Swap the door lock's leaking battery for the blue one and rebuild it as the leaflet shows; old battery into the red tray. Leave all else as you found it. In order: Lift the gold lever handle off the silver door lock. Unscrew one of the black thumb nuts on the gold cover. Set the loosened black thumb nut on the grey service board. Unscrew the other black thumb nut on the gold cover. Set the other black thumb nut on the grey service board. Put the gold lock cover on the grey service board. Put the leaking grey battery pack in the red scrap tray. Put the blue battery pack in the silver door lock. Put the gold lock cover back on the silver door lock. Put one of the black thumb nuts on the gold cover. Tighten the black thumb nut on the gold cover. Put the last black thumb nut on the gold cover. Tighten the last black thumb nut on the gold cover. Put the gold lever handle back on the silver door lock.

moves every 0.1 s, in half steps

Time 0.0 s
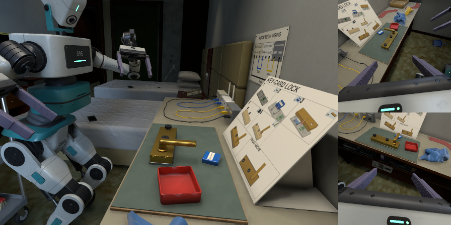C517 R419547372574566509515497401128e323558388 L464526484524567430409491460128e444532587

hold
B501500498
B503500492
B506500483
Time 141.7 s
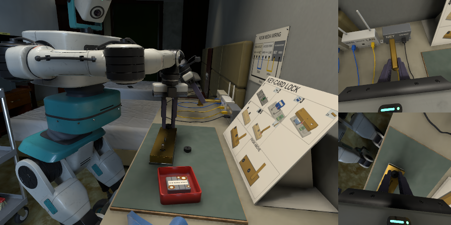C517 R503570432500600500599500511026e476504362 L550559499557582494490500401022e473507567

R500500500500600500500
R500502500500600500500
R500500500500602500500
R500500500500602500500
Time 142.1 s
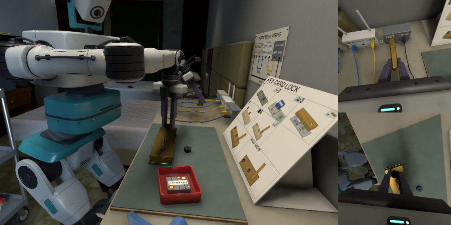C517 R503570432500600500579500438026e476503362 L550559499557582494490500401022e473507567

R500500500500602500500
R500500500500602500500
R500502500500600500500
R500502500500600500500
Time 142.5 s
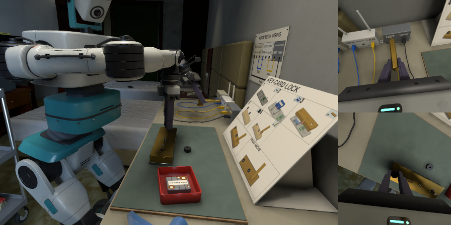C517 R503570433500600500513500401026e476503362 L550559499557582494490500401022e473507567

R500500500500602500500
R500500500500602500500
R500500500500602500500
R500500500500602500500
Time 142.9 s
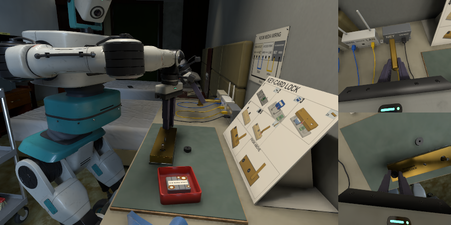C517 R503570433500600500439500421026e476502362 L550559499557582494490500401022e473507567

R500500500500600500500
R500500500500600500500
R500500500500602500500
R500500500500596500510
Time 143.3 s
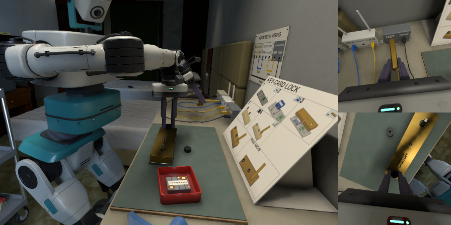C517 R503570433500600500401500485026e476500362 L550559499557582494490500401022e473507567

R500500500500560500507
hold
hold
R500500500500492500500
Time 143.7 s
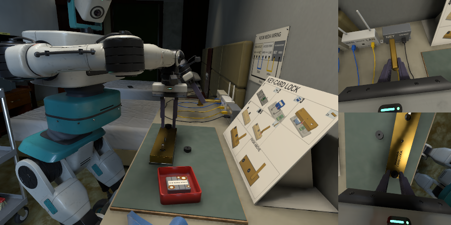C517 R503570433500600500400500502033e476500362 L550559499557582494490500401022e473507567

R500500500500454500500
R500500500500412500500
R500500500500394500500
R500500500500392500500
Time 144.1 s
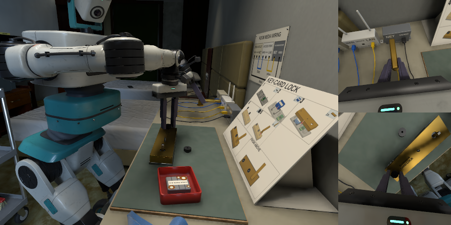C517 R503570433500600500419500441033e476501362 L550559499557582494490500401022e473507567

R500500500500390500500
R500500500500390500500
R500500500500392500500
R500500500500392500500
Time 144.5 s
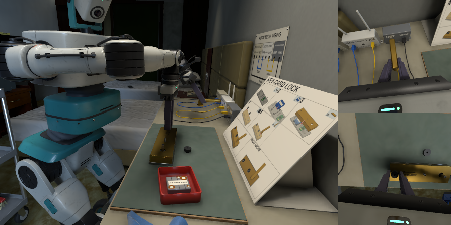C517 R503570433500600500490500401033e476502363 L550559499557582494490500401022e473507567

R500500500500390500500
R500500500500390500500
R500500500500392500500
R500500500500392500500
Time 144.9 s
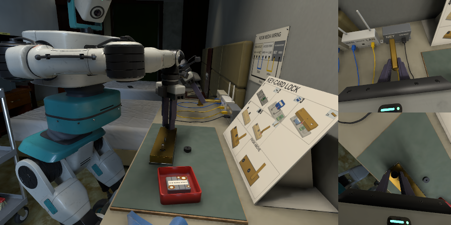C517 R503570433500600500567500426033e476503363 L550559499557582494490500401022e473507567

R500500500500390500500
R500500500500390500500
R500500500500392500500
R500500500500392500500
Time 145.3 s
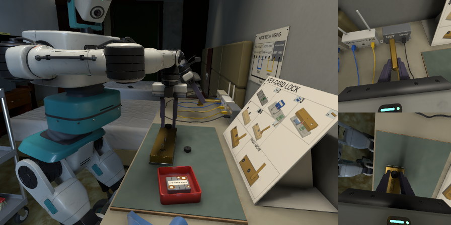C517 R503570433500600500600500501033e476503363 L550559499557582494490500401022e473507567

R500500500500392500500
R500500500500392500500
R500500500500390500500
R500500500500390500500
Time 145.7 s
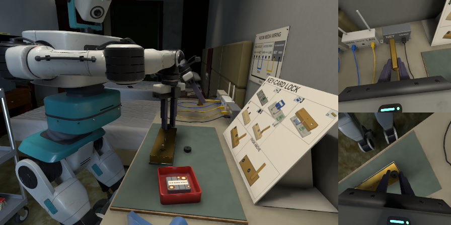C517 R503570433501600500566500575033e476504362 L550559499557582494490500401022e473507567

R499500499499392501500
R499500499499392501500
R500500500500392500500
R500500500500392500487
